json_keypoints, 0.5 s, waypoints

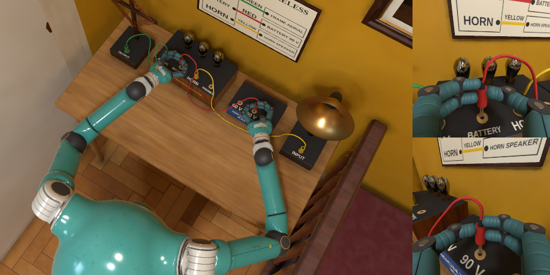R 708 -246 133, 91 39 -16, 40 -91 7, 8, tips 0 -15 129, 12 9 130, -12 11 131. L 771 81 160, 89 -43 -14, -44 -90 -3, 8, tips 0 15 129, 12 -8 130, -12 -11 130. Base. Camera -93 -236 1743, 35 7 -93, 34 -94 6
{"right": {"points": [598.6, -292.2, 152.3, 702.0, -233.2, 131.8, 713.2, -258.6, 133.9], "thumb": [0.0, -14.7, 129.1], "index": [11.5, 9.0, 130.2], "middle": [-11.5, 11.4, 130.6]}, "left": {"points": [663.6, 132.3, 176.2, 764.7, 68.4, 159.2, 776.8, 93.3, 160.1], "thumb": [0.0, 15.0, 129.0], "index": [11.5, -8.3, 130.1], "middle": [-11.5, -11.2, 130.3]}, "base": [0.0, 0.0, 0.000]}

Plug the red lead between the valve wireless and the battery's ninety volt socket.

{"right": {"points": [598.5, -292.0, 119.0, 703.4, -236.4, 98.5, 711.4, -254.7, 100.0], "thumb": [0.0, -5.4, 123.0], "index": [11.5, 2.1, 126.7], "middle": [-11.5, 3.0, 126.6]}, "left": {"points": [664.4, 131.7, 140.3, 767.2, 71.3, 123.4, 775.9, 89.3, 124.0], "thumb": [0.0, 5.8, 123.7], "index": [11.5, -0.4, 125.9], "middle": [-11.5, -2.4, 125.9]}, "base": [0.0, 0.1, 0.000]}
